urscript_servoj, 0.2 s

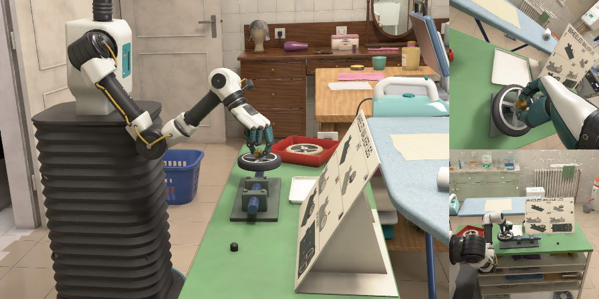R joints 34 1 104 -16 -98 22, 553 -285 110, 1 1 -100, 87 -49 1, 21, tips 15 28 124, 24 64 125, 6 65 125, -10 41 60, -21 39 54. Torso joints 281. Base. Camera 717 -1854 588, -16 95 -29, 99 15 -4
servoj([0.5850, 0.0211, 1.8083, -0.2779, -1.7079, 0.3925])
rq_move(199)
set_thumb([0.015, 0.028, 0.124])
set_index([0.024, 0.064, 0.125])
set_middle([0.006, 0.065, 0.125])
set_ring([-0.010, 0.041, 0.060])
set_little([-0.021, 0.039, 0.054])
set_torso([0.281])
set_base([0.000, 0.000, 0.0000])

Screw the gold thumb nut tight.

servoj([0.6566, -0.0886, 1.6333, -0.6283, -1.7652, 0.7500])
rq_move(239)
set_thumb([0.016, 0.042, 0.119])
set_index([0.023, 0.055, 0.123])
set_middle([0.006, 0.054, 0.121])
set_ring([-0.010, 0.041, 0.058])
set_little([-0.021, 0.040, 0.053])
set_base([0.000, 0.000, -0.0003])
